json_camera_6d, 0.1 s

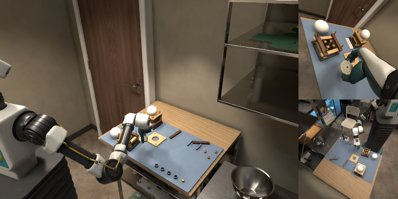R -37 233 1358, 5 88 48, 2 -48 88, 46, tips 15 15 124, 23 75 125, 6 77 125, -10 43 56, -22 42 51. Base. Camera 983, -5 -87 -48
{"arm": {"position": [-0.037, 0.233, 1.358], "rotation": [-0.998, 0.034, 0.043, 0.021, -0.481, 0.876], "gripper": 0.046, "thumb": [0.015, 0.015, 0.124], "index": [0.023, 0.075, 0.125], "middle": [0.006, 0.077, 0.125], "ring": [-0.010, 0.043, 0.056], "little": [-0.022, 0.042, 0.051]}, "base": [0.000, 0.000, 0.000]}

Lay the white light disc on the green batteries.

{"arm": {"position": [-0.075, 0.211, 1.380], "rotation": [-0.964, 0.166, -0.210, -0.264, -0.455, 0.850], "gripper": 0.031, "thumb": [0.016, 0.027, 0.123], "index": [0.023, 0.070, 0.124], "middle": [0.006, 0.071, 0.124], "ring": [-0.010, 0.043, 0.056], "little": [-0.021, 0.042, 0.051]}, "base": [0.000, 0.000, 0.000]}
